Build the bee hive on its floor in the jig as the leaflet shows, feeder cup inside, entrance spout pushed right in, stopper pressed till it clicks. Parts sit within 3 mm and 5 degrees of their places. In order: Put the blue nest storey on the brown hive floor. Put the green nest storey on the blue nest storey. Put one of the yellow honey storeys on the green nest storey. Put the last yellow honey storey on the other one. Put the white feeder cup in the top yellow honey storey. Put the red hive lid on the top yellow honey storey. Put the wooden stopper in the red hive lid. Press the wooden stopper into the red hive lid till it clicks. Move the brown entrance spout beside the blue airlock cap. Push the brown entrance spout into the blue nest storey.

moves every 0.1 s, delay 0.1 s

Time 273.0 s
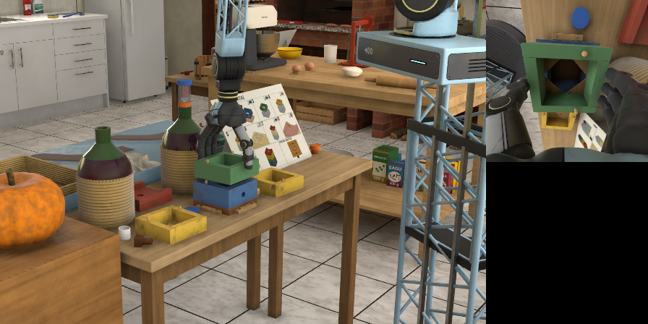C517 R487655774499600501421498561134t500419676i530576678m500576678r470576678e506475746

R498502498
R500504499
R500505499
R500505499
R500504500
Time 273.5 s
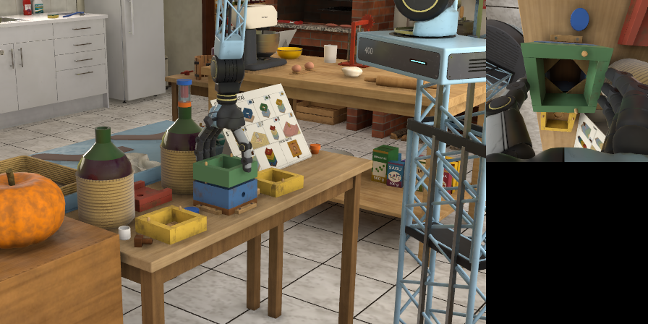C517 R486657773498600501421498561134t500419676i530576678m500576678r470576678e505477747

R500503500
R500502500
hold
hold
Rt500517503i500492502m500492502r500491502
R501500500t500501500i500500501m500500501r500500501
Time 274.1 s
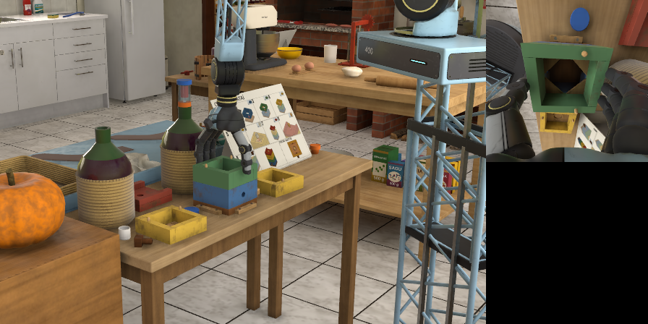C517 R486658773498600501421498561134t500419676i530576678m500576678r470576678e505477747

Rt500499500i500501500m500501500r500501500
hold
R500499500i500501500m500501500r500501500
R500496500t500500501
R499490499t500496500i500505500m500505500r500505500
